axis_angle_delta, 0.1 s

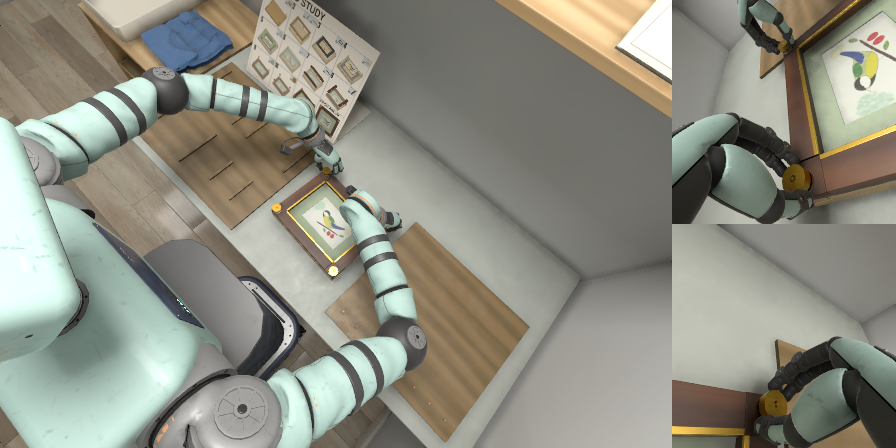R 540 -171 54, 0 0 -100, 78 -63 0, 23, tips 13 21 105, 21 56 106, 5 57 106. L 561 65 55, 0 1 -100, -34 94 1, 23, tips 14 -22 105, 21 -57 106, 6 -58 106. Base. Camera 183 -228 871, 31 18 -93, 68 -73 8

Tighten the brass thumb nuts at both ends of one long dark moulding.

right position: -0.1 -0.1 0.0; rotation: 0.00 0.00 1.00 20.5; gripper: 2.8; thumb: -0.1 -0.3 0.0; index: 0.0 0.2 0.0; middle: 0.0 0.2 0.0
left position: -0.1 -0.1 0.0; rotation: -0.03 -0.02 1.00 18.0; gripper: 2.7; thumb: 0.0 0.3 0.0; index: 0.0 -0.2 0.0; middle: 0.0 -0.2 0.0
base: 0.0 0.0 0.0
